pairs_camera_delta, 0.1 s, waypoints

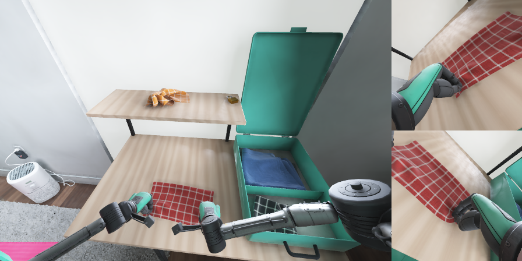R 33 364 604, -1 78 63, 2 -63 78, 0, tips 15 51 119, 21 55 124, 4 54 124, -13 53 122, -28 54 109. L -200 341 632, 3 78 63, -21 62 -76, 0, tips 14 -45 125, 21 -51 126, 4 -48 125, -13 -47 122, -28 -49 110. Base. Head 6 37. Camera 676, 0 -78 -63

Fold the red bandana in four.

R: position x=+0 y=+1 z=-2 rotation rx=-0.1 ry=-0.3 rz=-0.6 grip=+7 thumb thumb_x=+1 thumb_y=-15 thumb_z=+6 index index_x=+0 index_y=+4 index_z=+2 middle middle_x=+0 middle_y=+5 middle_z=+2 ring ring_x=+0 ring_y=+6 ring_z=+0 little little_x=+0 little_y=+7 little_z=+0 | L: position x=-2 y=+0 z=+0 rotation rx=+0.1 ry=-0.3 rz=+0.3 thumb thumb_x=+2 thumb_y=-6 thumb_z=-3 index index_x=+0 index_y=+3 index_z=-2 middle middle_x=+0 middle_y=-1 middle_z=-1 ring ring_x=+0 ring_y=-4 ring_z=+0 little little_x=-1 little_y=-5 little_z=+0 | base forward=+0 left=-1 turn_left=+0.0 | head pan=+0.1 tilt=+0.1
